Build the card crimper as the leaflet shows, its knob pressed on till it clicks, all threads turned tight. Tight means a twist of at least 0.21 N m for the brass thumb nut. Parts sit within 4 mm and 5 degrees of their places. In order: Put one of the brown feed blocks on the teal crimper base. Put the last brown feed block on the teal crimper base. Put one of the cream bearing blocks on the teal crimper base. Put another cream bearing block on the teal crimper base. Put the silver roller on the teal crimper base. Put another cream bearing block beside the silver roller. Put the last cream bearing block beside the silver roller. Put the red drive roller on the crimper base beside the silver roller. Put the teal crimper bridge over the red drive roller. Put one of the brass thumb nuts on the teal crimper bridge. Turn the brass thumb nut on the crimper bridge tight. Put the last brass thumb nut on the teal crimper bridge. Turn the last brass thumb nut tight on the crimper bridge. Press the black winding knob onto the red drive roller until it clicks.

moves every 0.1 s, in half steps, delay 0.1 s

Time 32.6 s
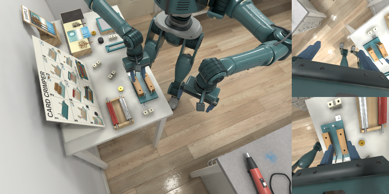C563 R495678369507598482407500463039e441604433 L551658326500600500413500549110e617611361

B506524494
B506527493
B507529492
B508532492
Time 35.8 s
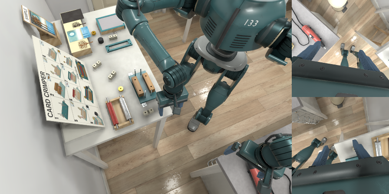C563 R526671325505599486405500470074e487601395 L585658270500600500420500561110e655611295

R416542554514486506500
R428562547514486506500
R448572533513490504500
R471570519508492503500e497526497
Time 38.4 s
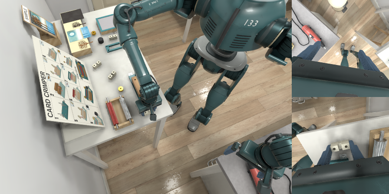C563 R507703337501600500409501458050e481617401 L585658270500600500420500561110e655611295

R500500500500500500490
R500500500500500500490
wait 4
R500478500
R501452501
R501426507500502500500
R500412520500504500500
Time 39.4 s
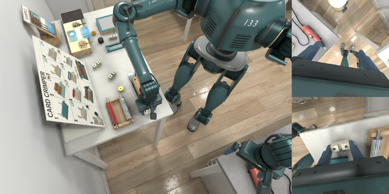C563 R507699337501600500409500458050e481615402 L585658270500600500420500561110e655611295

R501406544500504500500
R502416568500504500500e479446567
R501440582500504500500
R500470581
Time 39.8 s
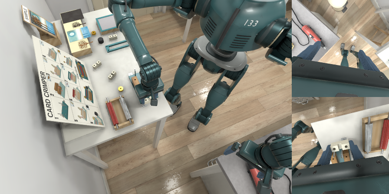C563 R507680345500600499408500460050e477604412 L585658270500600500420500561110e655611295

R500498561503502500500
R501514538
R501518518
R500512506
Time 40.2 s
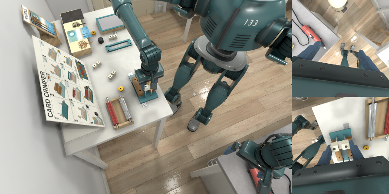C563 R507677358500600500408500462050e474602423 L585658270500600500420500561110e655611295

R500506500
hold
hold
hold
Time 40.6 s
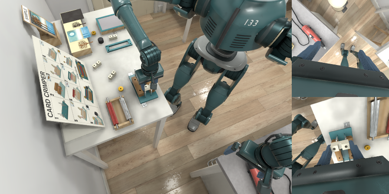C563 R507679359500600500408500462050e474603424 L585658270500600500420500561110e655611295

R500502500
R499504499
R497506497
R497506497
R499508499499500499500
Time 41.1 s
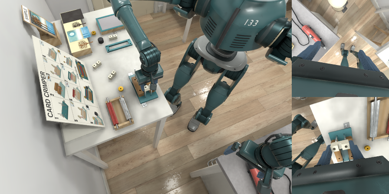C563 R506680359500600500408500462050e474604423 L585658270500600500420500561110e655611295

R499508499
R499508499
R500508500
R500510500
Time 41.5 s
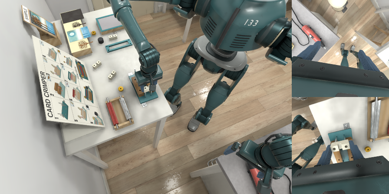C563 R506682358501600500408500462050e474605423 L585658270500600500420500561110e655611295

R500512500
R500512500
R500512500
R500510500
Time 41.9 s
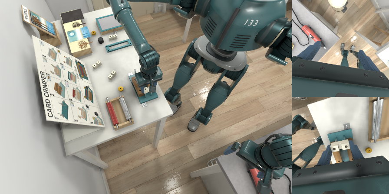C563 R506684358501600500408500462050e474606423 L585658270500600500420500561110e655611295

R500510500
R500512500
R500512500
R500512500
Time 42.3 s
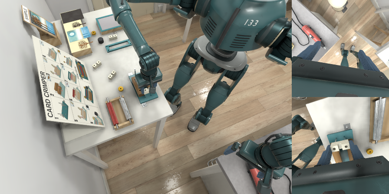C563 R506687358501600499408500462050e473607422 L585658270500600500420500561110e655611295

R500512500
R500512500
R500510500
R501510499
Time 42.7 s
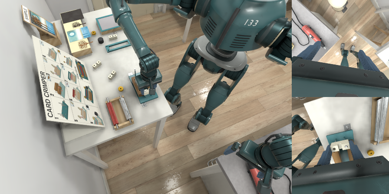C563 R506689358501600500408500462050e473608422 L585658270500600500420500561110e655611295

R501512499
R500512500
R500512500
R500510500
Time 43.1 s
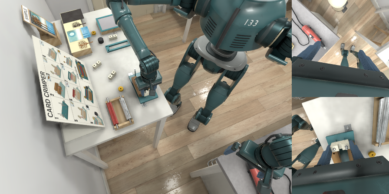C563 R506692358501600499408500462050e473609421 L585658270500600500420500561110e655611295

R500510500e501498496
R500512500
R500512500
R500510500
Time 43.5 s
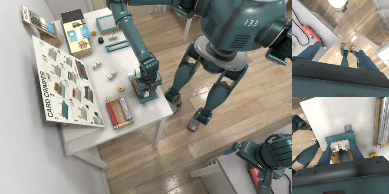C563 R507694358501600500408500462050e474610420 L585658270500600500420500561110e655611295

R499510501
R500512500
R500512500
R500512500
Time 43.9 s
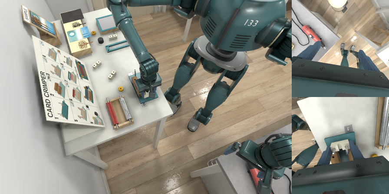C563 R506696358501600499408500462050e474611420 L585658270500600500420500561110e655611295

R500512500
R500512500
R500510500
R500510500
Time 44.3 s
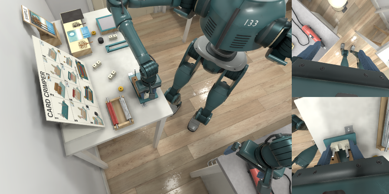C563 R506699358501600499408500462050e474612419 L585658270500600500420500561110e655611295

R500512500
R500510500
hold
hold
R500500500
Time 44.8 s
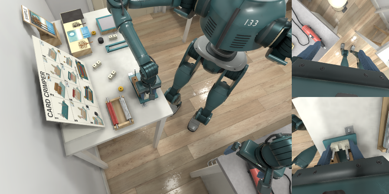C563 R506700358501600500408500462050e474613419 L585658270500600500420500561110e655611295

hold
hold
hold
R500500500500500500511
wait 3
